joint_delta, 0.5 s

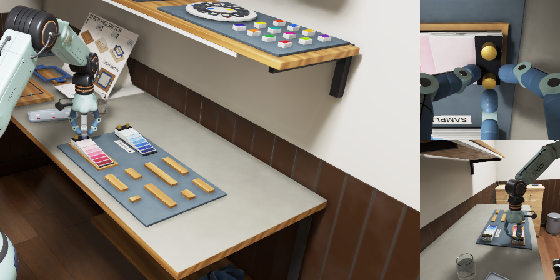R joints -42 35 86 -7 54 -21, 405 376 52, 0 0 -100, 39 92 0, 22, tips 0 -19 147, 17 9 146, -17 9 146. Torso joints 274. Base. Camera -144 -1111 833, 53 72 -44, 83 -54 10

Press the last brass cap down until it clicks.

R499488494501519499501t500499500i500500500m499501500 B500500500
